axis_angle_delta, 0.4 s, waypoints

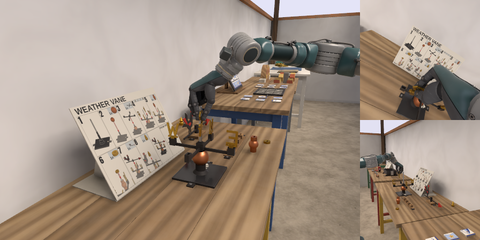R 599 212 231, -4 16 -99, 94 33 2, 0, tips 14 37 124, 23 50 125, 6 52 125, -10 43 56, -22 42 51. Base. Camera 121 753 429, 69 -66 -28, -70 -72 -2

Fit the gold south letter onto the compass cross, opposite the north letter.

position: 1.6 3.5 -3.2; rotation: 0.54 -0.84 -0.04 0.4; thumb: 0.3 1.4 -0.4; index: -0.1 -0.3 -0.2; middle: -0.1 -0.6 -0.3; ring: 0.0 0.0 0.0; little: 0.1 -0.1 0.0
base: 0.0 0.0 0.0
